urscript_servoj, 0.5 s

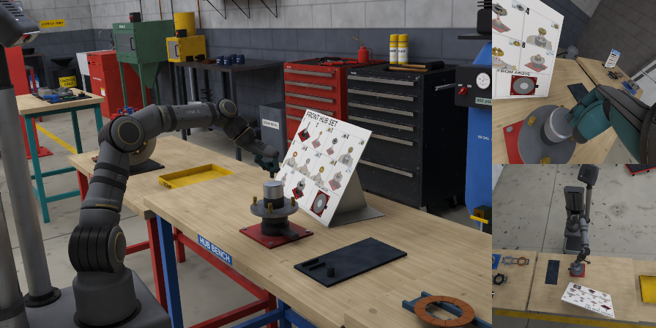R joints -54 33 -45 72 -12 63 82, 578 134 176, 17 11 -98, 55 -83 0, 0, tips 19 38 68, 14 41 105, 5 37 62. Torso joints 449. Base. Camera -144 -1150 639, 43 86 -28, 88 -47 -7
servoj([-0.9428, 0.5677, -0.7776, 1.2552, -0.2056, 1.1011, 1.4398])
rq_move(255)
set_thumb([0.019, 0.038, 0.068])
set_index([0.014, 0.041, 0.105])
set_middle([0.005, 0.037, 0.062])
set_torso([0.449])
set_base([0.000, 0.000, 0.0000])

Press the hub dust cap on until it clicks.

servoj([-0.9475, 0.5774, -0.7758, 1.2890, -0.2075, 1.0652, 1.4573])
set_thumb([0.018, 0.037, 0.068])
set_index([0.014, 0.040, 0.105])
set_middle([0.005, 0.036, 0.062])
set_base([0.000, 0.000, 0.0001])
